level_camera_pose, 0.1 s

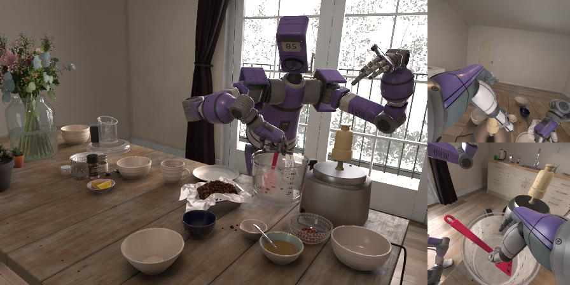R 236 370 1199, 16 91 38, 93 -1 -37, 38, tips 15 10 124, 15 83 125, 6 43 75, -10 40 66. L 492 85 1146, -79 59 -16, 13 41 90, 96, tips 15 12 123, 21 -106 124, 4 -106 125, -13 -107 122. Camera 539, 1 28 96, 100 -3 0
R559593550516591538593499463038t500500500i500500500m500500500r500500500 L623521536421559484513541590096t500500500i500500500m500500500r500500500

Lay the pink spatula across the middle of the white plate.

R559593550516591538593499463035t500503500i500497500r500500499 L623521537
